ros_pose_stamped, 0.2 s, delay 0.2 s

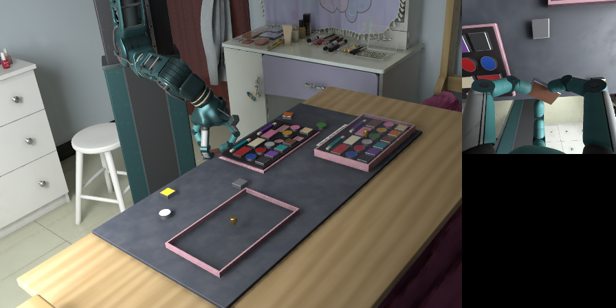R 271 132 74, 0 -1 -100, 2 -100 1, 32, tips 0 -23 135, 21 12 137, -22 13 137. Base. Camera 1492 -46 730, -87 16 -47, 23 97 -10
pose: {position: {x: 0.2715, y: 0.1324, z: 0.0740}, orientation: {x: 1.000, y: 0.009, z: 0.002, w: 0.006}}
gripper: {position: 0.0322}
thumb: {thumb_x: 0.0000, thumb_y: -0.0227, thumb_z: 0.1347}
index: {index_x: 0.0212, index_y: 0.0123, index_z: 0.1367}
middle: {middle_x: -0.0224, middle_y: 0.0129, middle_z: 0.1369}
base: {forward: 0.0000, left: 0.0000, turn_left: 0.000}

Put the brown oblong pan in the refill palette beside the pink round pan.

pose: {position: {x: 0.2051, y: 0.2277, z: 0.0727}, orientation: {x: 0.990, y: 0.143, z: 0.000, w: -0.002}}
gripper: {position: 0.0175}
thumb: {thumb_x: 0.0000, thumb_y: -0.0201, thumb_z: 0.1330}
index: {index_x: 0.0119, index_y: 0.0068, index_z: 0.1310}
middle: {middle_x: -0.0138, middle_y: 0.0078, middle_z: 0.1314}
base: {forward: 0.0001, left: 0.0000, turn_left: 0.000}
